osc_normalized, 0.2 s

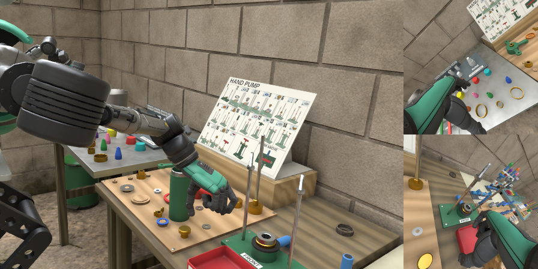R 432 -403 106, 0 -2 -100, 68 -74 1, 41, tips 16 5 124, 16 77 109, 6 43 74, -10 41 66, -21 39 60. L 383 348 242, 0 0 -100, -100 0 0, 96, tips 15 12 123, 21 -106 124, 4 -106 125, -12 -107 122, -28 -104 102. Camera -24 -956 501, 58 77 -27, 81 -59 6

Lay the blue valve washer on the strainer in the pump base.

[-0.127, 0.252, -0.013, 0.012, -0.001, -0.073, 0.38, 0.001, 0.057, -0.079, -0.001, -0.014, -0.007, 0.000, 0.000, 0.000, 0.000, 0.000, 0.000, 0.000, 0.000, 0.000, 0.000, 0.000, 0.000, 0.000, 0.000, 0.000, -1.00, 0.000, 0.000, 0.000, 0.000, 0.000, 0.000, 0.000, 0.000, 0.000, 0.000, 0.000, 0.000, 0.000, 0.000, 0.000]
